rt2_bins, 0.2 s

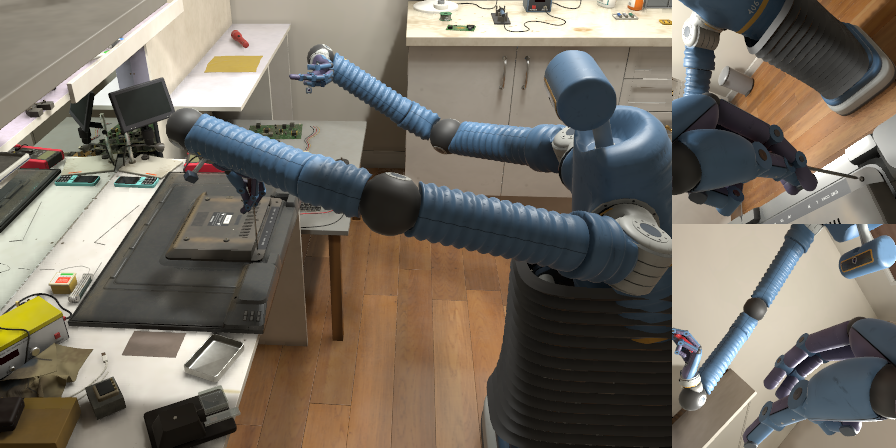R 849 -433 302, 52 84 14, -85 53 0, 34, tips 15 17 144, 24 66 142, 7 66 142, -8 32 70. L 906 104 182, 4 -17 -98, 97 23 0, 0, tips 16 -48 143, 24 -38 141, 7 -46 142, -9 -36 58. Camera 533 1428 952, 10 -85 -52, -99 -10 -3

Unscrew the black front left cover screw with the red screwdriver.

0 128 129 128 128 128 128 179 128 128 128 128 128 128 128 128 128 128 128 128 128 129 127 128 128 128 255 128 128 128 128 128 128 128 128 128 128 128 128
